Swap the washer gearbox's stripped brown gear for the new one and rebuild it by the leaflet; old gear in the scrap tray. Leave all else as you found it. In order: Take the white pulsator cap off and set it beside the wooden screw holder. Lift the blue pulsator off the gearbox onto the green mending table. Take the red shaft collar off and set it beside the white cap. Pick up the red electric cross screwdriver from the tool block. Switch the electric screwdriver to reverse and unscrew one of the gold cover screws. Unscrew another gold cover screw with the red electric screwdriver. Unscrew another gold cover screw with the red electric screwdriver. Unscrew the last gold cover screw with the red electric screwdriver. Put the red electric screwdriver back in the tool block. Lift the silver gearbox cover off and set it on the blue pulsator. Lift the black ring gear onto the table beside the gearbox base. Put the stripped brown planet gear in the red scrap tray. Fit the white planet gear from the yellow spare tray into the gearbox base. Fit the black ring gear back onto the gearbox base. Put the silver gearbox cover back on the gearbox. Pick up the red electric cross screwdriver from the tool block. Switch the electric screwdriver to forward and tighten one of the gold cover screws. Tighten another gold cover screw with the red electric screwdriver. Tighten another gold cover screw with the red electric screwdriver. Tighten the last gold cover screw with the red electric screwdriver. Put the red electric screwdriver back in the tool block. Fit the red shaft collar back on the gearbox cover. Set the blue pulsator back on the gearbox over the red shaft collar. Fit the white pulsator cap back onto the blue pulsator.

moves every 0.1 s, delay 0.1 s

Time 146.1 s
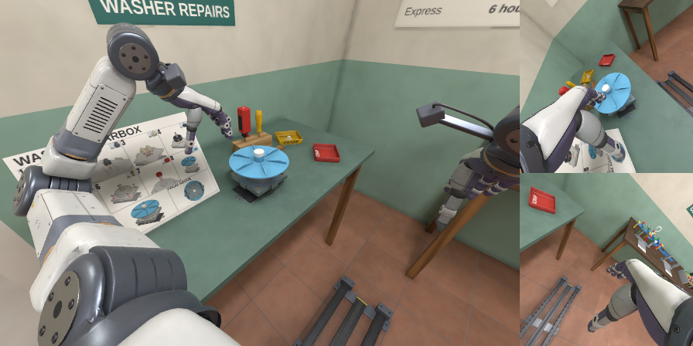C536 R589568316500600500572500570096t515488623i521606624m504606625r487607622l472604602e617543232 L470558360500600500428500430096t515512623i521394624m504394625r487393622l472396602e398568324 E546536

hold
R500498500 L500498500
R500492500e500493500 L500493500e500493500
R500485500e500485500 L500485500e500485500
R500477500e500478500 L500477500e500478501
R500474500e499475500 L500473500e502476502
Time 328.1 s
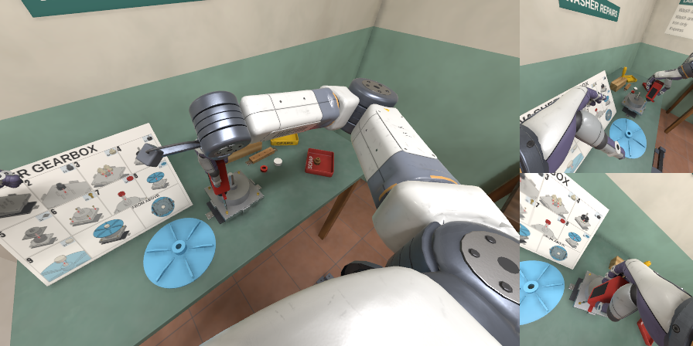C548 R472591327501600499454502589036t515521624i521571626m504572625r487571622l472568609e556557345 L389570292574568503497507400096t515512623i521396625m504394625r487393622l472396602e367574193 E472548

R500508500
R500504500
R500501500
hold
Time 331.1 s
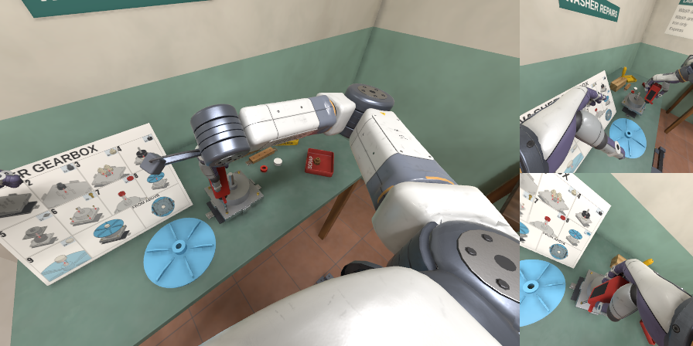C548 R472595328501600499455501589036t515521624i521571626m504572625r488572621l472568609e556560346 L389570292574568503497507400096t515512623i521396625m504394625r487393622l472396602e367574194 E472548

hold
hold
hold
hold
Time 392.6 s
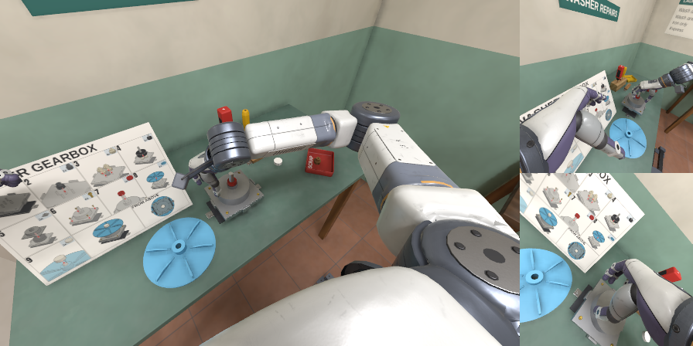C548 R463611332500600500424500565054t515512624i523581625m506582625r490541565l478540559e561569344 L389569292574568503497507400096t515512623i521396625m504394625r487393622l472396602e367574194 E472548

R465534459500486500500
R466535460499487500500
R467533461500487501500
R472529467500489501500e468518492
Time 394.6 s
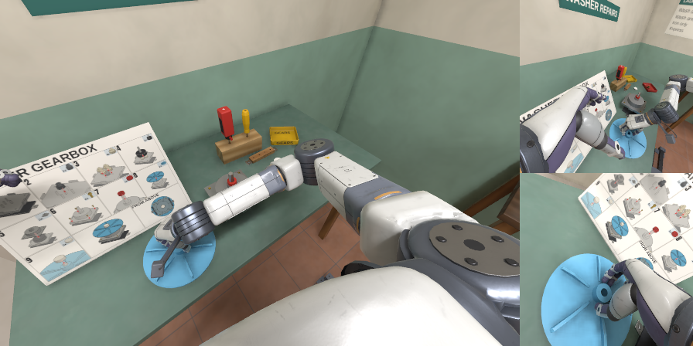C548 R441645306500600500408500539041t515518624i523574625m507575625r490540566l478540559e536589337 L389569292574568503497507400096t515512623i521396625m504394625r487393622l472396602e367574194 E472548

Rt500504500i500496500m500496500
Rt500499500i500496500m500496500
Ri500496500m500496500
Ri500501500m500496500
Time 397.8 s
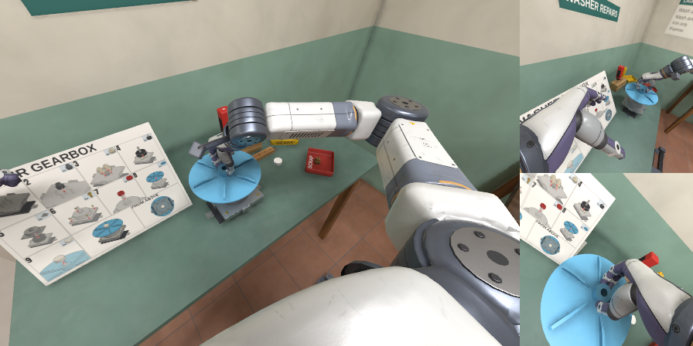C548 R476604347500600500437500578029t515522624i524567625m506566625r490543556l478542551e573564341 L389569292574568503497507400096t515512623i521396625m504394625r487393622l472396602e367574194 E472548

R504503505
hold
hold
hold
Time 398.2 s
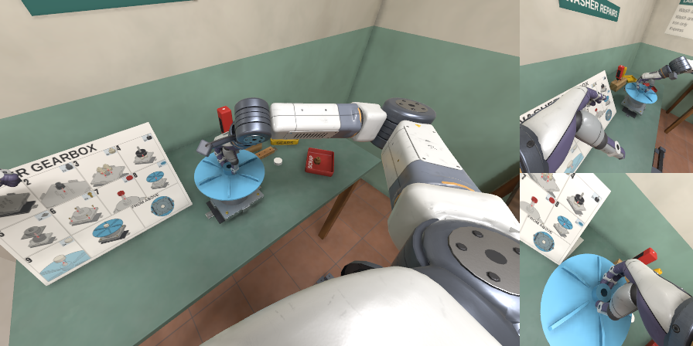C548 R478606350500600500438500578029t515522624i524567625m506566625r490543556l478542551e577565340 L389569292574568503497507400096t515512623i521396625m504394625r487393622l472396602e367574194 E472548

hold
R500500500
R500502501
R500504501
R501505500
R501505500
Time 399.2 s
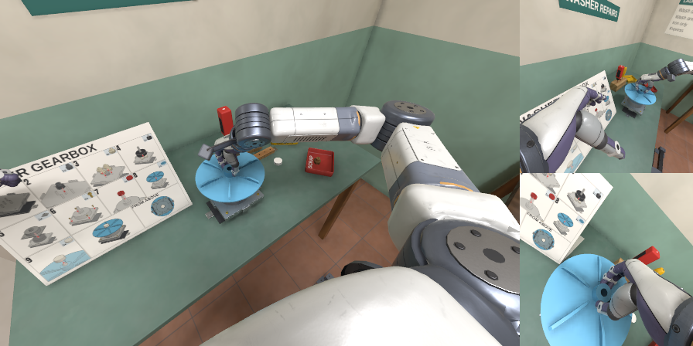C548 R478609350500600500438500578029t515522624i524567625m506566625r490543556l478542551e577566340 L389569292574568503497507400096t515512623i521396625m504394625r487393622l472396602e367574194 E472548

R500505500
R500505500
R500505500t500520495
R500505499
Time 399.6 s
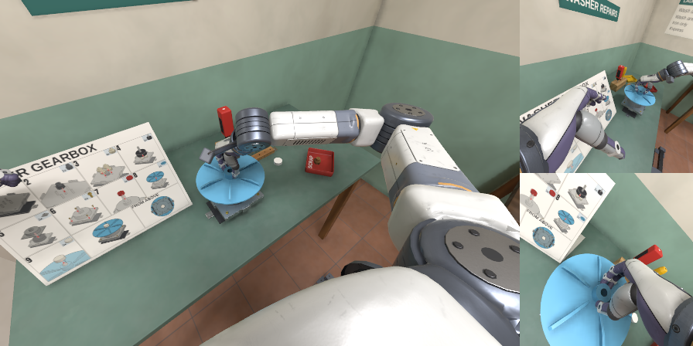C548 R478611350500600500438500578029t515522624i524567625m506566625r490543556l478542551e577567340 L389569292574568503497507400096t515512623i521396625m504394625r487393622l472396602e367574194 E472548

R500505500
R500505500
R500505500
R500505500
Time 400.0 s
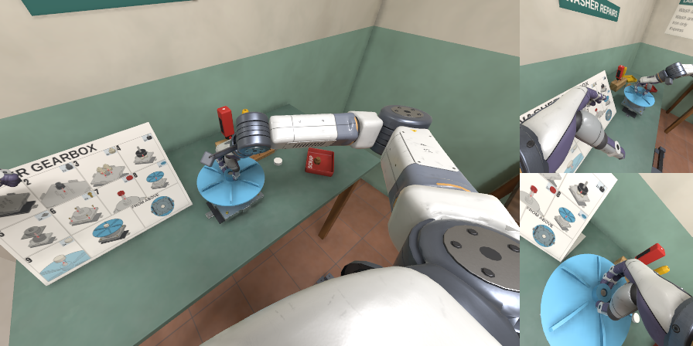C548 R478613350500600500438500578029t514522624i524567625m506566625r490543556l478542551e577568339 L389569292574568503497507400096t515512623i521396625m504394625r487393622l472396602e367574194 E472548

R500505500
R500505500
R500505499
R500504499
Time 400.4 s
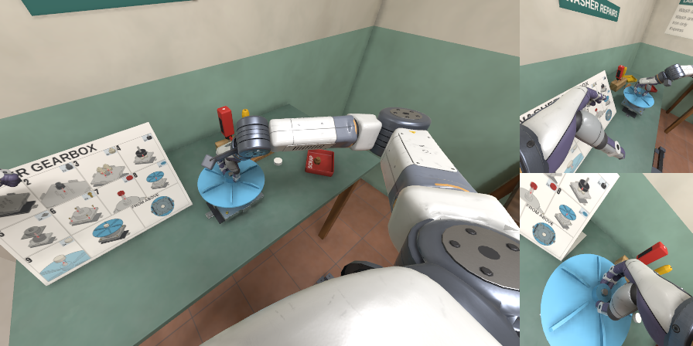C548 R478615350500600500438500578029t514522624i524567625m506566625r490543556l478542551e577569339 L389569292574568503497507400096t515512623i521396625m504394625r487393622l472396602e367574194 E472548

hold
R500501500
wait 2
R500501500500501500500t500510498i499495499m500495498
Rt500499500i500499500m500499500
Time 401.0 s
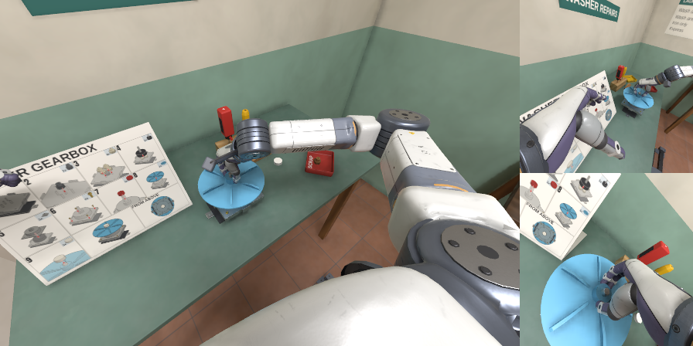C548 R478616350500600500438500578029t514522624i524567625m506566625r490543556l478542551e577570339 L389569292574568503497507400096t515512623i521396625m504394625r487393622l472396602e367574194 E472548

Rt500498500i500502500m500502500
Rt500496500i500504500m500504500
R500501500500499500500t500491500i500512500m500513500r500499502l500499501
Rt501489500i500513500m500515500r501496503l500500503
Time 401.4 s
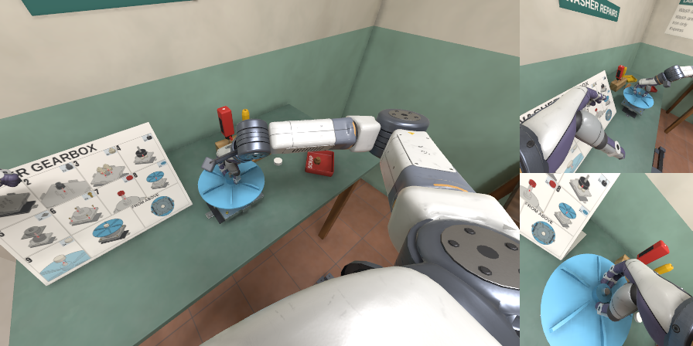C548 R478617350500600500438500579036t514519624i524570625m506569625r490543556l478542551e577570339 L389569292574568503497507400096t515512623i521396625m504394625r487393622l472396602e367574194 E472548

Rt501494500m500511500r500499505l500499503
Rt501499500i500504500m500504500r500499504l501498506
Rr500501505
R500498500r500499505l500500503
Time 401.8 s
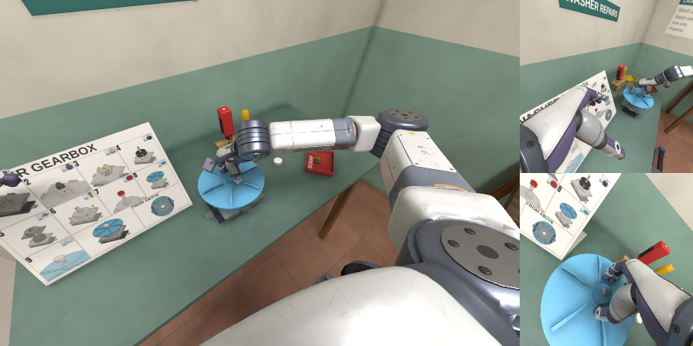C548 R478617350500600500438500578055t515511624i524581625m506582625r490541561l478540556e577570339 L389569292574568503497507400096t515512623i521396625m504394625r487393622l472396602e367574194 E472548

R500494500l500500502
R501484501r500500502e501490501
R503470503r500500501e502481502
R511468513500503500500t500504500i500498500m500498500e509483499
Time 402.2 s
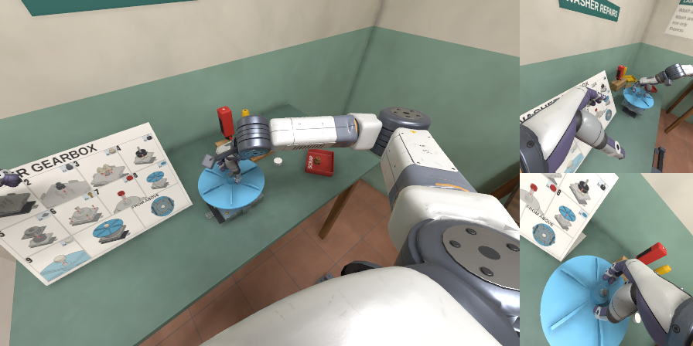C548 R478613350500600500438500578055t515512624i524581625m506582625r490540565l478539559e577569339 L389570292574568503497507400096t515512623i521396625m504394625r487393622l472396602e367574194 E472548

R523481526500507500500t500509500i500496500m500496500r500500499l501500499e519488494
R533497538500511500500t500504500i500498500m500498500r500500501l501500500
R537506543500512500500t500498500i500501500m500501500l500500501
R538510544500513500500m500502500r500500501l500500501
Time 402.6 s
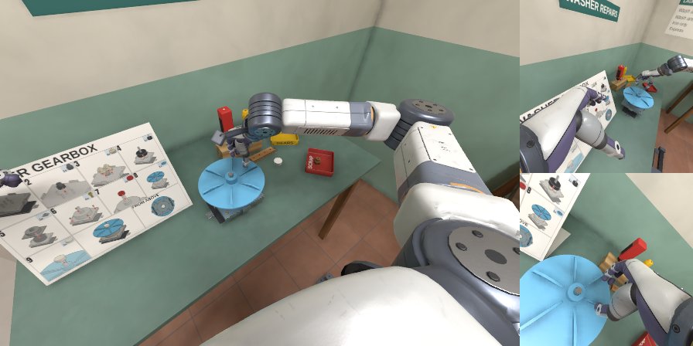C548 R487607361500600500446500584046t515518624i524579625m506579625r490540566l479539559e583564338 L389570292574568503497507400096t515512623i521396625m504394625r487393622l472396602e367574194 E472548

R537513543500513500500i500501500
R535518541500512500500
R533524539501511500500
R531531536501510499500
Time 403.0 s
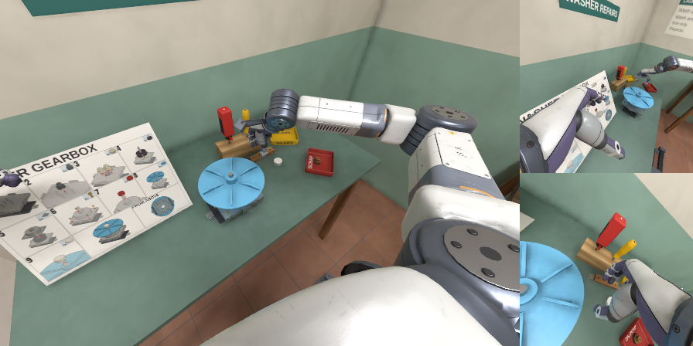C548 R501613377500600499460500592052t515514624i524580625m506581625r490540566l479539559e592565333 L389569292574568503497507400096t515512623i521396625m504394625r487393622l472396602e367574194 E472548

R530535534500510499500e507504495
R528537532500509500500
R527537531501509500500
R525535527501508500500
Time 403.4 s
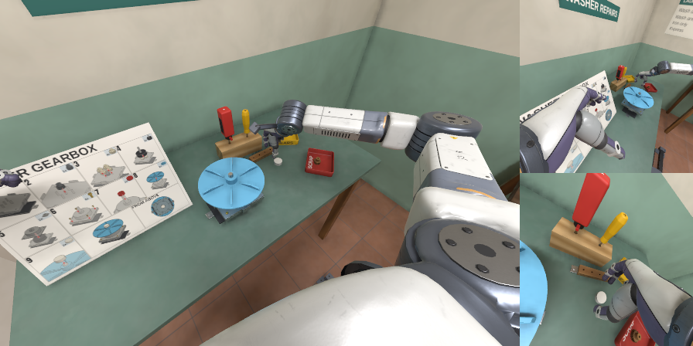C548 R513626390500600500472500596052t515513624i524580625m506581625r490540566l479539559e595567331 L389570292574568503497507400096t515512623i521396625m504394625r487393622l472396602e367574194 E472548

R520529523500506500500
R513518515500504500500
R506509507
hold
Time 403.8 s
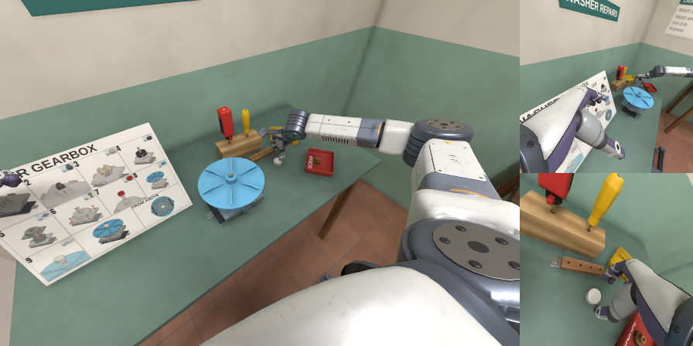C548 R520636398500600499480501598052t515513624i524580625m506581625r490540566l479539559e594570330 L389570292574568503497507400096t515512623i521396625m504394625r487393622l472396602e367574193 E472548

hold
hold
hold
R499508500
R498515499
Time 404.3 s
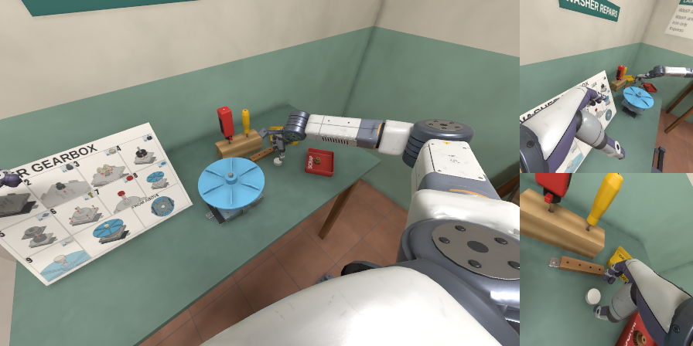C548 R520636398500600500480500598052t515513624i524580625m506581625r490540566l479539559e594571330 L389570292574568503497507400096t515512623i521396625m504394625r487393622l472396602e367574194 E472548

R499521499
R499520499t500505500i500495500m500495500
R500519500
R500517500t500505500i500495500m500495500
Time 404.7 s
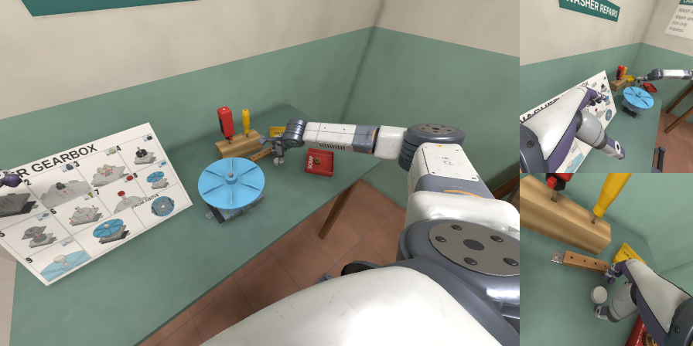C548 R520644398500600500480500598048t515515624i524578625m506578625r490540566l479539559e593573330 L389570292574568503497507400096t515512623i521396625m504394625r487393622l472396602e367574194 E472548

R500511500t500504500i500495500m500495500
Rt500504500i500495500m500495500
Rt500504500i500495500m500495500
Rt500504500i500495500m500495500
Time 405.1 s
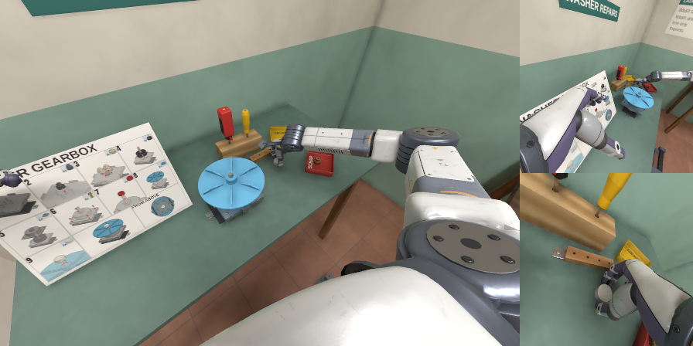C548 R520648398500600500480500598036t515521624i524572625m506572625r490540566l479539559e592575331 L389570292574568503497507400096t515512623i521396625m504394625r487393622l472396602e367574194 E472548

Rt500504500i500495500m500495500
Rt500501500i500495500m500495500
Rt500502500i500499500m500499500
Rt500507498i499498499m500498498r500500499l500500499
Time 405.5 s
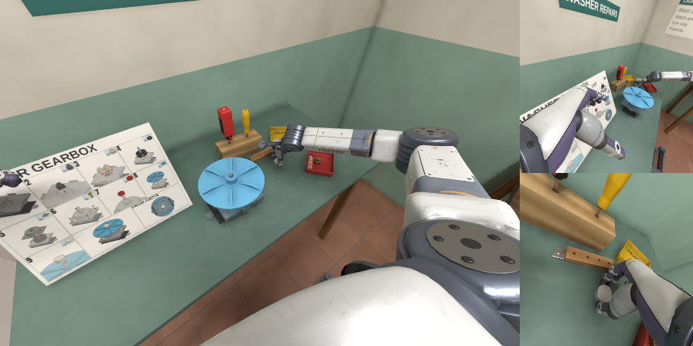C548 R520648398500600500480500598031t515521625i524567626m506568626r490540566l479539559e592575331 L389570292574568503497507400096t515512623i521396625m504394625r487393622l472396602e367574194 E472548

Rt501513497i499497499m500497498r500500497l500500497
R500498500t501513497i499495499m500495498l501500497
R500494500r500500497
R499483499i499494498m500494498r500500497l501501498
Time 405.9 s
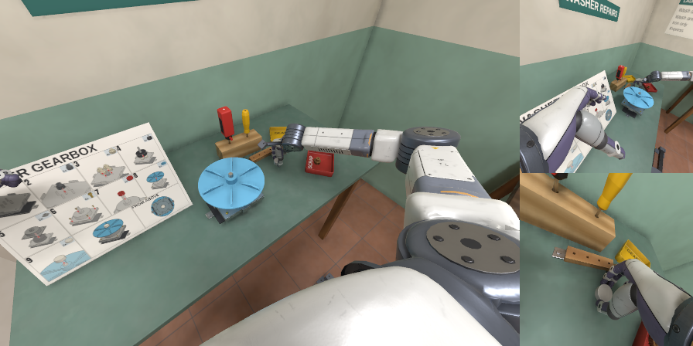C548 R520647398500600500480500598029t515524624i524568626m506569625r490540564l479539557e592575331 L389570292574568503497507400096t515512623i521396625m504394625r487393622l472396602e367574194 E472548

R497470496l501500498
R491460489500498500500r500500497l500500498e506484500
R483456480500494500500r500500497l500500498e506483500
R476457473500491500500e504484501
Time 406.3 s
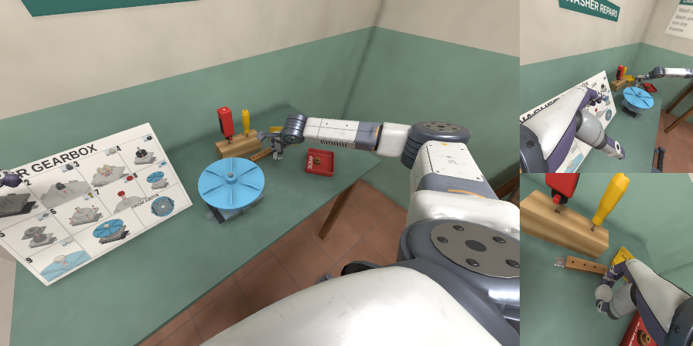C548 R518636395500600500479500598029t515524624i523567625m506568625r490540560l479540554e594572330 L389570292574568503497507400096t515512623i521396625m504394625r487393622l472396602e367574193 E472548

R473458469500491500500i500495499r500501497l500501498
R472460468500491500500
R472462467499491500500
R470467465499490500500r499501499l500501499
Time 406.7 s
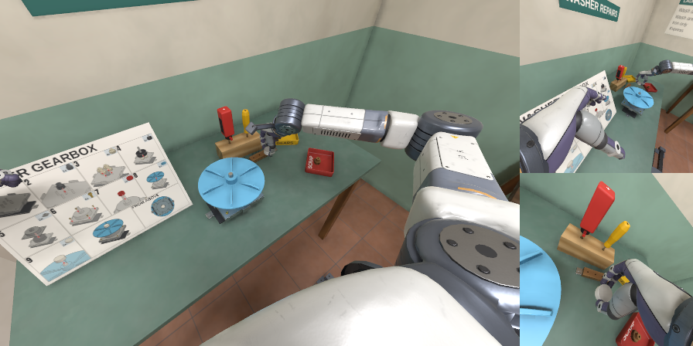C548 R507619384500600501467499594029t515524624i524567625m506568625r490541557l479541552e595566331 L389570292574568503497507400096t515512623i521396625m504394625r487393622l472396602e367574194 E472548

R467471463500489500500
R465479460500488500500
R464485458499487500500r500501499
R463489457499487500500e478498512
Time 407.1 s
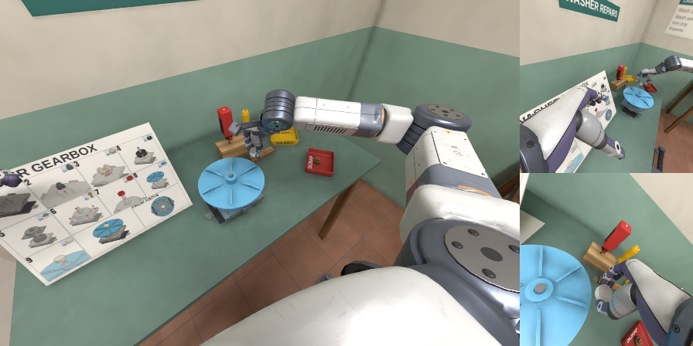C548 R494609369500600501453499588029t515524624i524567625m506569625r490542557l478542551e590565334 L389570292574568503497507400096t515512623i521396625m504394625r487393622l472396602e367574194 E472548

R463492458500488500500e474498513
R467496463500490500500e474499512
R474503470500493500500
R484505481499495500500
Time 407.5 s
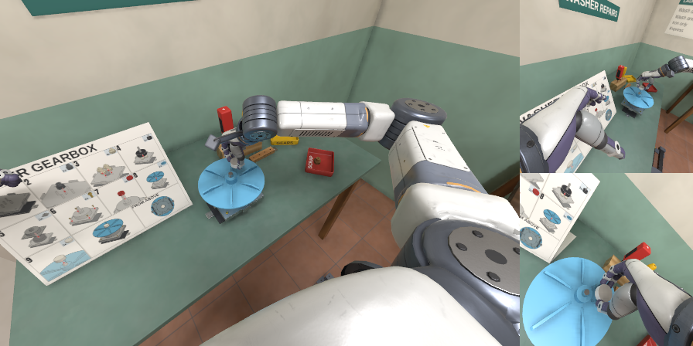C548 R481606353500600501440500580029t515524624i524567625m506569625r490542556l478542551e581564339 L389569292574568503497507400096t515512623i521396625m504394625r487393622l472396602e367574194 E472548

R493504491
hold
hold
R500500500
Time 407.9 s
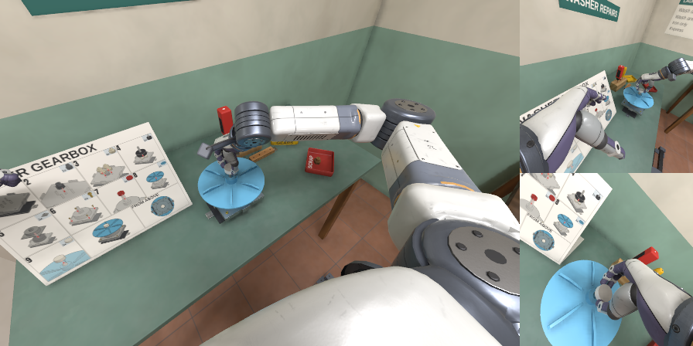C548 R478607350500600500438500578029t515524624i524567625m506569625r490542556l478542551e577565340 L389569292574568503497507400096t515512623i521396625m504394625r487393622l472396602e367574194 E472548

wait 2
R500501500
R499503499
R499505498
R499506499
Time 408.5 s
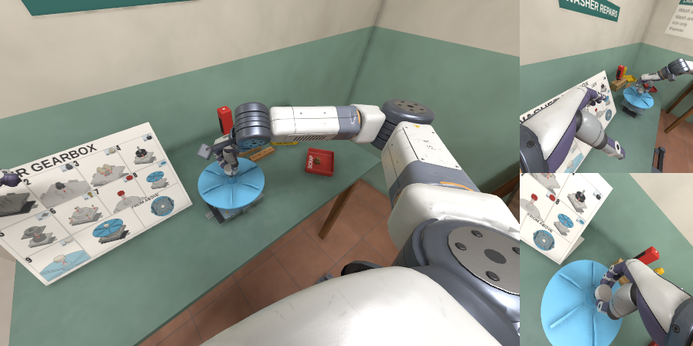C548 R478608350500600500438500578029t515524624i524567625m506569625r490542556l478542551e577565340 L389569292574568503497507400096t515512623i521396625m504394625r487393622l472396602e367574194 E472548

R499506500
R500506500
R500506500
R500506500
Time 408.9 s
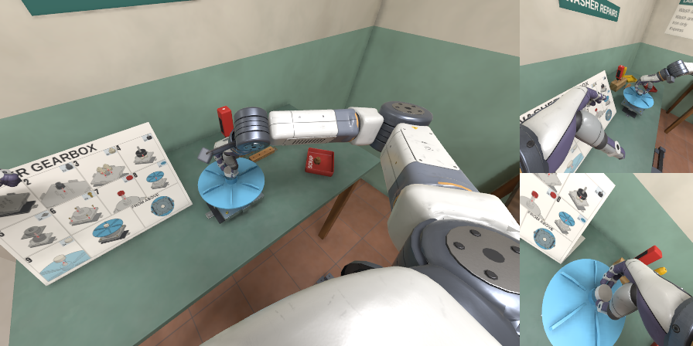C548 R478610349500600500438500578029t515524624i524567625m506569625r490542556l478542551e576566340 L389569292574568503497507400096t515512623i521396625m504394625r487393622l472396602e367574194 E472548

R500506500
R500506500
R500505500
hold
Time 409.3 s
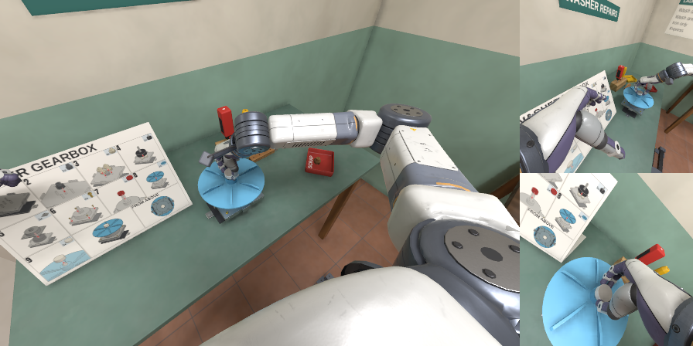C548 R478613349500600500438500578029t515524624i524567625m506568625r490542556l478542551e577568340 L389569292574568503497507400096t515512623i521396625m504394625r487393622l472396602e367574194 E472548

hold
hold
R500504500t502515497i499493499m500492498r500501500
R500507500t503528491i498486496m499486495r500500501l500500501
R500509500t505540483i497480493m499481492
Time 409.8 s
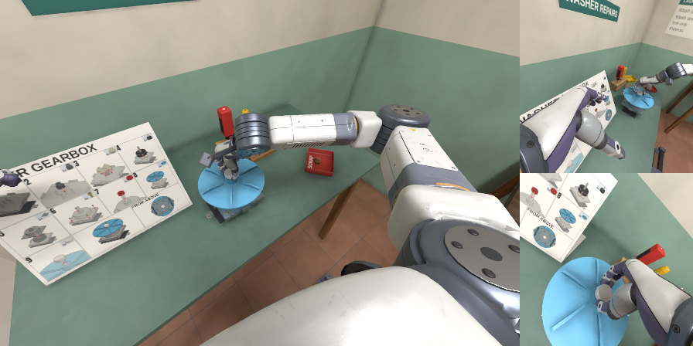C548 R478613350500600500438500578028t516524624i524567625m506568625r490543556l478542551e577568340 L389569292574568503497507400096t515512623i521396625m504394625r487393622l472396602e367574194 E472548

R501511500m499481492l501500500
R501513500t505540483m500481492r500501499l500500499
R501515500
R501517501t504539483
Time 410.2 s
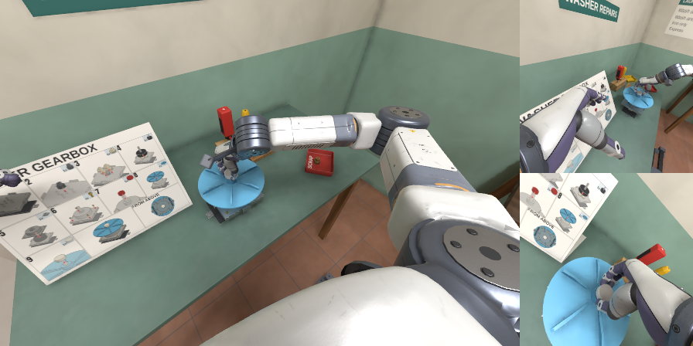C548 R477614350499600501438499578026t516525624i524565624m506567624r490543557l478542551e577569340 L389569292574568503497507400096t515512623i521396625m504394625r487393622l472396602e367574194 E472548

R501518500
R501518500
hold
hold
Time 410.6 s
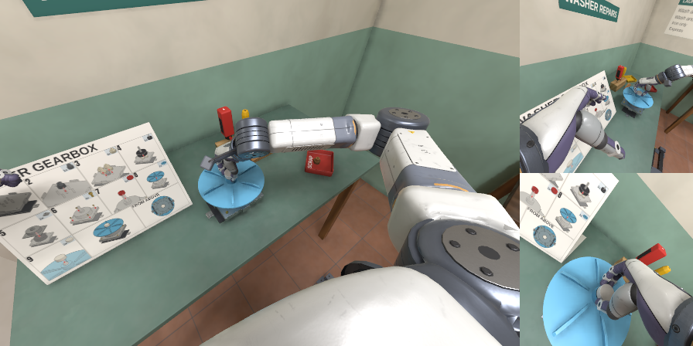C548 R477615350498600501438498578025t517525624i524564624m506567624r490543556l478542551e576569340 L389569292574568503497507400096t515512623i521396625m504394625r487393622l472396602e367574195 E472548

R502511501
R502505501
R501500501
R501496500
R501495500
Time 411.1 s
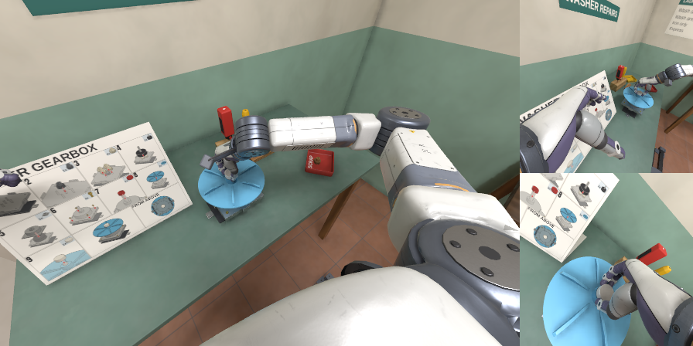C548 R478614349499600500438500578025t518525624i524564624m506567624r490543556l478542551e577569340 L389569292574568503497507400096t515512623i521396625m504394625r487393622l472396602e367574194 E472548

R501496500t502537485i497484495m499482494
Rt501533487i497486495m499484494
Ri497485495m499483493
Rt502537484i497482494m500480492
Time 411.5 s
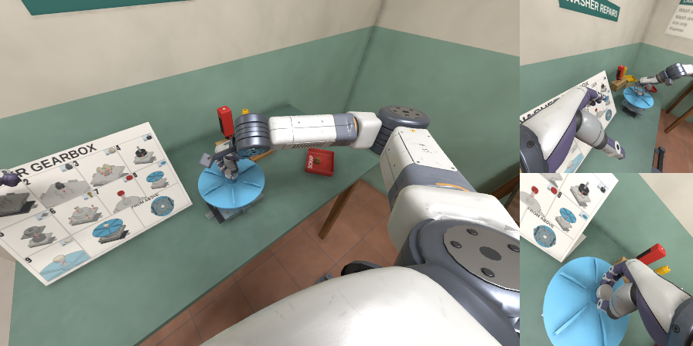C548 R478613349500600500438500578026t517526624i524565625m506568625r490543556l478542551e577568340 L389569292574568503497507400096t515512623i521396625m504394625r487393622l472396602e367574194 E472548

Rt503538483i497481493m500479491
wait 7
R500500500500500500500
hold
hold
hold
R500500500500500500500
hold
hold
